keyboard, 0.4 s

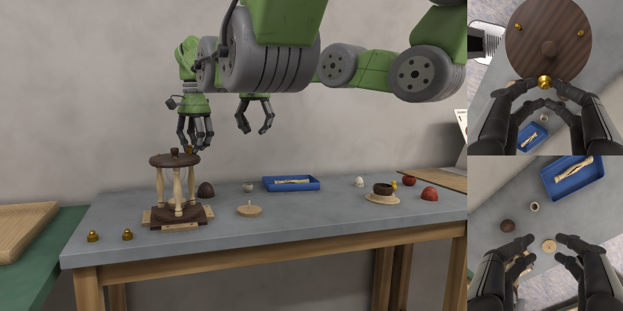R 65 107 948, -1 100 -1, 95 0 -31, 32, tips 19 -24 146, 18 24 146, -18 24 146, -18 -23 146. L -109 146 850, 0 100 -1, -73 0 68, 17, tips 18 16 147, 18 -18 147, -18 -7 143, -18 6 143. Base. Camera 334, 0 20 98, 100 1 0

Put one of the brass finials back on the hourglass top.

L> d6 s14 e46 x15
